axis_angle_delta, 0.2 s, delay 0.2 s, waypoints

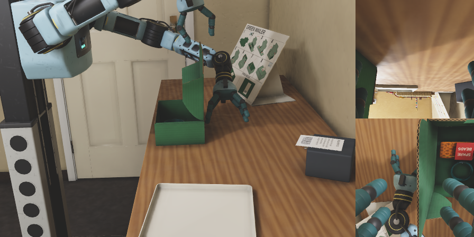R 490 -15 330, 25 1 -97, -97 -1 -26, 60, tips 19 -38 131, 19 38 131, -19 38 131, -19 -37 131. L 576 -12 50, 1 -74 -67, 100 1 0, 112, tips 18 66 131, 19 -66 131, -19 -65 131, -19 66 131. Base. Camera 460 -1335 534, -4 94 -34, 100 2 -5

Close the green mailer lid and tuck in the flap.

right position: 0.0 0.0 -1.0; rotation: -0.09 0.26 0.96 0.1; gripper: 3.5; thumb: 0.0 1.3 0.0; index: 0.0 -1.2 0.0; middle: 0.0 -1.2 0.0; ring: 0.0 1.2 0.0
left position: -0.4 0.0 0.0; rotation: 0.99 -0.14 0.08 0.8; thumb: 0.0 -0.1 0.0; index: 0.0 -0.1 0.0; middle: 0.0 -0.1 0.0; ring: 0.0 0.1 0.0
base: 0.0 0.0 0.0
